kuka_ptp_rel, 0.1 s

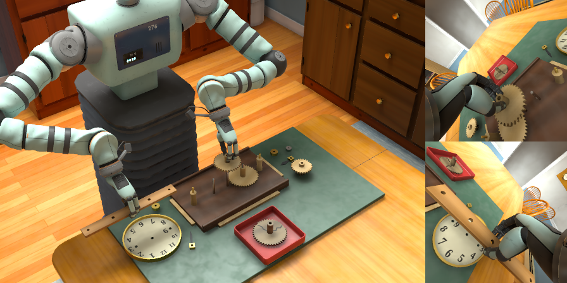R joints 43 76 -65 129 47 -72 100, 413 -266 136, 0 0 -100, 100 0 0, 27, tips 13 19 104, 18 59 105, 4 59 105. L joints 49 37 -61 122 60 -118 119, 415 70 158, 0 0 -100, -100 0 0, 9, tips 13 -29 104, 21 -52 105, 5 -50 104. Torso joints 286. Base. Camera 1453 -682 1264, -64 43 -63, 58 81 -3

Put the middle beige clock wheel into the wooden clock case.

R: GRIP(12.1)
L: PTP_REL {A1 -0.14, A2 -0.08, A3 -0.18, A4 -0.16, A5 -0.40, A6 0.27, A7 -0.10}
L: GRIP(0.0)
